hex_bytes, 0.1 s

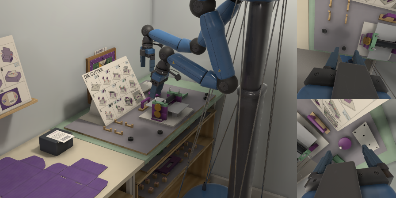R 2 790 2338, 0 100 -2, -52 2 85, 94. L 44 771 1869, -22 97 13, 52 0 86, 46. Base. Camera 1001, 0 39 92, 100 -1 0

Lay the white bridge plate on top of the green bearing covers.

7449267FC7E77EF6A800080080080080080080081D800800800
